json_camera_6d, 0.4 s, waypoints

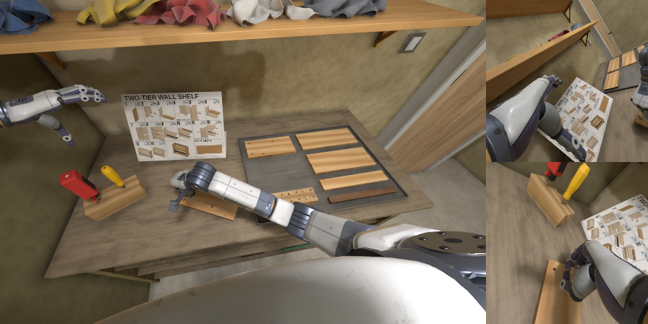R -223 123 672, -5 59 80, -86 -44 28, 0, tips 17 35 106, 19 54 108, 7 44 65, -10 43 58, -22 41 53. L -427 -111 487, 40 24 89, -63 78 7, 96, tips 15 31 112, 21 -124 112, 4 -124 113, -13 -125 109, -29 -121 88. Base. Head -14 52. Camera 663, 0 -61 -79
{"right": {"position": [-0.223, 0.123, 0.672], "rotation": [-0.516, 0.674, -0.528, -0.855, -0.440, 0.275], "gripper": 0.000, "thumb": [0.017, 0.035, 0.106], "index": [0.019, 0.054, 0.108], "middle": [0.007, 0.044, 0.065], "ring": [-0.010, 0.043, 0.058], "little": [-0.022, 0.041, 0.053]}, "left": {"position": [-0.427, -0.111, 0.487], "rotation": [0.670, 0.584, -0.459, -0.626, 0.776, 0.074], "gripper": 0.096, "thumb": [0.015, 0.031, 0.112], "index": [0.021, -0.124, 0.112], "middle": [0.004, -0.124, 0.113], "ring": [-0.013, -0.125, 0.109], "little": [-0.029, -0.121, 0.088]}, "base": [0.000, 0.000, 0.000], "head": [-0.243, 0.908]}

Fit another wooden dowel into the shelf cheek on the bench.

{"right": {"position": [-0.239, 0.138, 0.687], "rotation": [-0.502, 0.692, -0.519, -0.863, -0.439, 0.249], "gripper": 0.000, "thumb": [0.017, 0.039, 0.105], "index": [0.020, 0.050, 0.106], "middle": [0.007, 0.044, 0.066], "ring": [-0.010, 0.043, 0.058], "little": [-0.022, 0.041, 0.053]}, "left": {"position": [-0.427, -0.111, 0.487], "rotation": [0.670, 0.584, -0.459, -0.626, 0.776, 0.075], "gripper": 0.096, "thumb": [0.015, 0.031, 0.112], "index": [0.021, -0.123, 0.113], "middle": [0.004, -0.125, 0.113], "ring": [-0.013, -0.125, 0.109], "little": [-0.029, -0.121, 0.088]}, "base": [0.000, 0.000, 0.000], "head": [-0.241, 0.908]}
